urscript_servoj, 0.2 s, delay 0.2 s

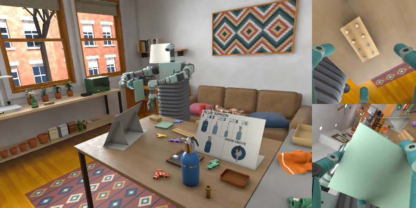R joints 64 69 -77 99 -15 58 -119, 471 -207 369, 20 98 4, -1 4 -100, 118, tips 0 -48 150, 69 32 148, -69 33 147. L joints 84 6 -101 80 -121 93 27, 491 -28 139, 0 0 -100, 94 -34 0, 112, tips 0 64 146, 55 -32 147, -55 -32 147. Torso joints 409. Base. Camera 2246 930 705, -85 -45 -26, -45 89 -7
servoj([1.1135, 1.1998, -1.3463, 1.7301, -0.2677, 1.0054, -2.0700]) # right
rq_move(43) # right
set_thumb([0.000, -0.048, 0.150]) # right
set_index([0.069, 0.032, 0.148]) # right
set_middle([-0.069, 0.033, 0.147]) # right
servoj([1.4648, 0.1131, -1.7600, 1.4013, -2.1185, 1.6206, 0.4690]) # left
rq_move(54) # left
set_thumb([0.000, 0.064, 0.146]) # left
set_index([0.055, -0.032, 0.147]) # left
set_middle([-0.055, -0.032, 0.147]) # left
set_torso([0.409])
set_base([0.000, 0.000, 0.0000])

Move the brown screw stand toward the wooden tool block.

servoj([1.1157, 1.1952, -1.3469, 1.7275, -0.2682, 1.0041, -2.0670]) # right
rq_move(70) # right
set_thumb([0.001, -0.035, 0.149]) # right
set_index([-0.013, 0.015, 0.134]) # right
set_middle([0.010, 0.012, 0.135]) # right
servoj([1.4635, 0.1143, -1.7603, 1.3974, -2.1175, 1.6193, 0.4657]) # left
rq_move(55) # left
set_index([0.056, -0.032, 0.147]) # left
set_middle([-0.056, -0.032, 0.147]) # left
set_base([0.000, 0.000, 0.0010])
